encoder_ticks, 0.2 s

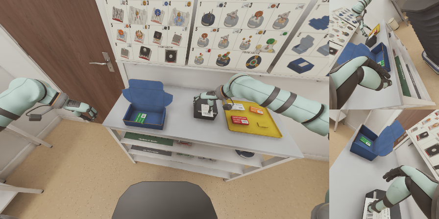R joints 56 68 -50 109 99 -64 16, 491 -192 127, 0 0 -100, 63 77 0, 70, tips 13 -2 105, 17 80 106, 4 81 105. L joints 23 77 -13 104 136 -89 -30, 410 340 137, 0 0 -100, -22 98 0, 2, tips 13 -32 104, 18 -47 106, 3 -47 105. Torso joints 284. Base. Head 0 45. Camera 117 0 549, 65 0 -76, 0 -100 0
2685,2820,1479,3284,3175,1323,2234,70,13,-2,105,17,80,106,4,81,105,2313,2925,1898,3232,3597,1030,1712,2,13,-32,104,18,-47,106,3,-47,105,284,0,0,2048,2048,2557

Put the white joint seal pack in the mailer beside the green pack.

2663,2862,1492,3255,3160,1345,2264,70,13,-2,105,17,80,105,4,81,106,2313,2925,1898,3232,3597,1030,1712,2,13,-32,105,18,-47,106,3,-47,105,284,0,0,2048,2049,2557
